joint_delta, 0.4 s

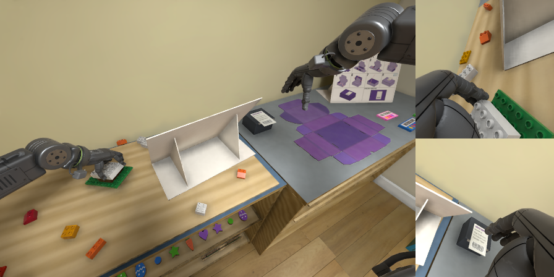R joints -10 123 18 108 104 -52 32, 503 -349 335, 0 0 -100, 100 0 0, 81, tips 13 -10 103, 18 89 104, 3 90 105, -11 90 102, -24 88 86. L joints 75 62 -86 99 84 -45 -5, 551 243 88, 1 0 -100, -76 65 0, 61, tips 12 -5 105, 20 -80 107, 5 -77 105, -9 -35 49, -18 -34 44. Torso joints 673. Base. Head -12 43. Camera 135 -17 569, 72 -15 -68, -20 -98 0

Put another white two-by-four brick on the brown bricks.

L464547498526535529423485t501486500i499499500m501507499r500499499l500499499 B500500500
